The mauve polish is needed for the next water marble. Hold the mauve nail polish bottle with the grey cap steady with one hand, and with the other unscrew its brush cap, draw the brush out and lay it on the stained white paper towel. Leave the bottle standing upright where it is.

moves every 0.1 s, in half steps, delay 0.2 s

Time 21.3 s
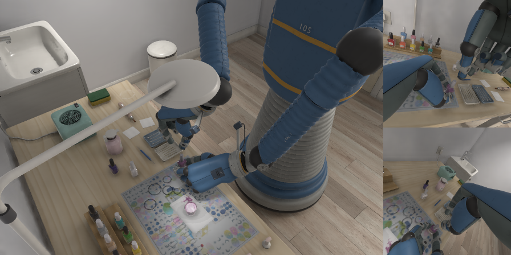C545 R487701431501600501417500556010t526549698i530600700m510570620r482564607e523591516 L492725423450564559577500564011t527452698i529403700m511428601r481431590e601590406

R510544493
R504532501
R500516503
hold
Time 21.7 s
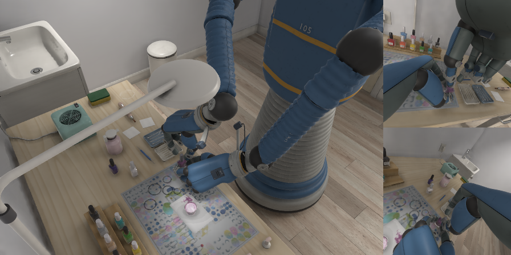C545 R490710427501600501417500556010t526549698i530600700m510570620r482564607e531600510 L492725424450564559577500564011t527452698i529402700m511428601r481431590e601590406

hold
hold
hold
R502496507t500504500i500497500
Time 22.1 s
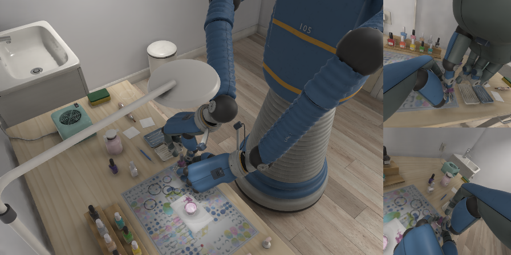C545 R490711427500600500417500555010t526549698i530600700m510570620r482564607e531602510 L492725424450564559577500564011t527452698i529402700m511428601r481431590e601590406

R504496508i500496500
R504496508t500504500
Rt500504500i500496500
Ri500496500
